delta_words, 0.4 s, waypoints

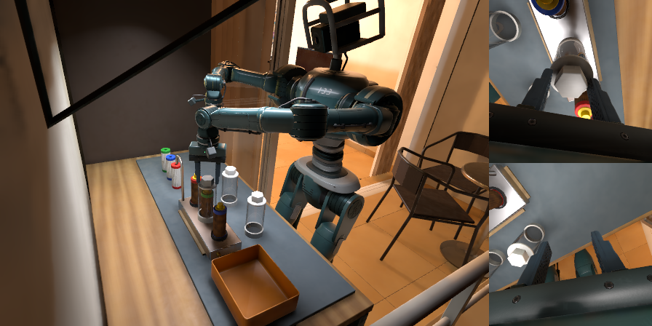R -98 421 1090, 1 100 0, -18 0 98, 56. L -88 465 808, 0 100 0, -100 0 1, 49. Base. Camera 671, 3 44 90, 100 -7 0

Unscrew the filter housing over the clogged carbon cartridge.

R right 0 L right 0 cw 50 B500500500
